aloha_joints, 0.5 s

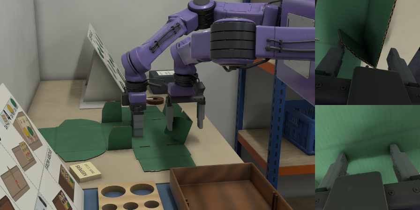R joints 96 27 64 81 -58 -80 66, 562 -135 15, 1 0 -100, 11 -99 0, 80. L joints 94 10 75 95 -60 -91 29, 421 -50 55, 0 1 -100, -99 -13 0, 80. Torso joints 736. Base. Camera 546 1136 484, -4 -95 -30, -100 4 0
[1.648, 0.175, 1.310, 1.664, -1.047, -1.580, 0.499, 0.85, 1.674, 0.478, 1.110, 1.408, -1.011, -1.392, 1.159, 0.85, 0.736, 0.000, 0.000, 0.000]

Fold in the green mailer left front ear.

[1.630, 0.155, 1.308, 1.604, -1.051, -1.572, 0.459, 0.03, 1.672, 0.478, 1.110, 1.407, -1.013, -1.389, 1.158, 0.85, 0.735, 0.000, 0.000, 0.000]
